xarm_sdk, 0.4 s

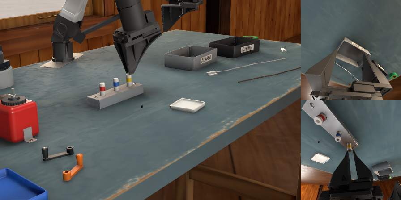R 368 -3 863, 19 19 -96, -68 73 1, 14. L 398 297 920, -1 4 -100, -1 100 4, 75. Camera 680 -1021 1136, -24 92 -31, 97 24 -1
right.set_servo_cartesian([368.3, -3.2, 863.4, 179.1, 15.7, -137.5])
right.set_gripper_position(163)
left.set_servo_cartesian([398.5, 297.5, 920.0, 177.6, -0.8, -179.4])
left.set_gripper_position(850)

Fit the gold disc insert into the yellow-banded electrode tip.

right.set_servo_cartesian([361.5, -12.1, 892.7, 179.5, 15.1, -137.3])
right.set_gripper_position(653)
left.set_servo_cartesian([398.4, 297.5, 920.0, 177.6, -0.7, -179.5])
